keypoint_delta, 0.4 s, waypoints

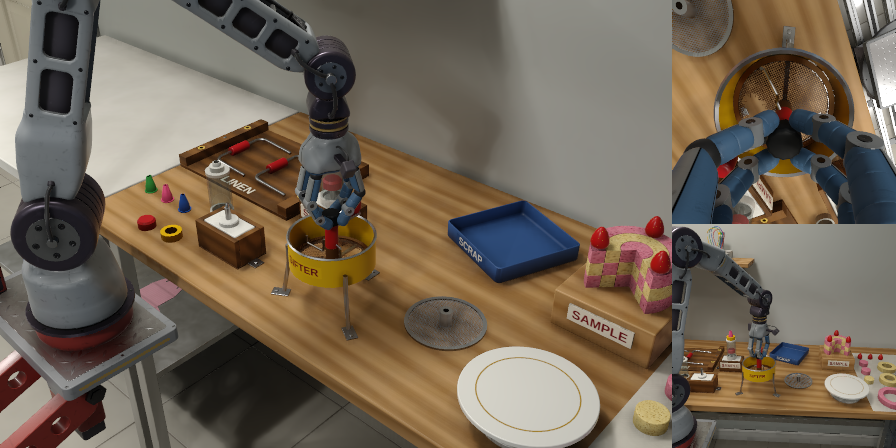R -25 677 1092, -1 100 1, -92 -1 -38, 7, tips 18 -11 146, 18 12 146, -18 13 146, -18 -12 146. Camera 853, -1 54 84, 100 2 0

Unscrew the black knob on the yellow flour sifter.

R500500500483499507516499493t500508496i500488495m500488495r500512495
